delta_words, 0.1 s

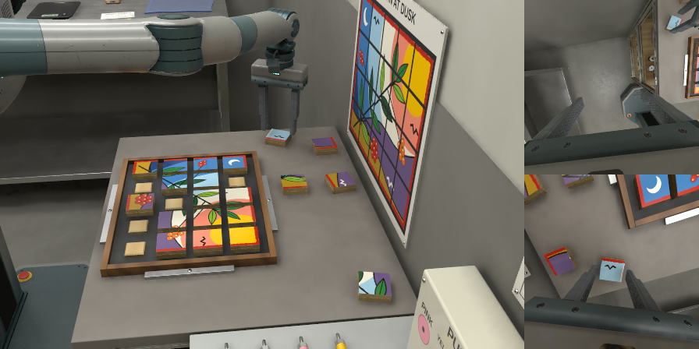R 40 633 1206, 0 100 0, -94 0 34, 64. L -191 362 1500, 0 100 0, 10 0 -99, 128. Base. Camera 673, 0 54 84, 100 0 0

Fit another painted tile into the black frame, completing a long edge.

R down 22 L right 0 B500500500
